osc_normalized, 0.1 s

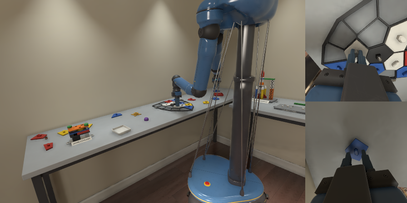R 103 -790 38, 0 0 -100, -99 12 0, 34. L 368 -75 33, 0 0 -100, 61 -79 0, 12. Base. Camera -37 1227 445, 43 -86 -26, -90 -42 -8

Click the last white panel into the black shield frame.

[0.000, -0.003, -0.003, 0.000, 0.000, 0.000, 0.28, 0.001, 0.000, -0.021, 0.000, 0.000, 0.000, 1.00, 0.000, 0.000, 0.000]
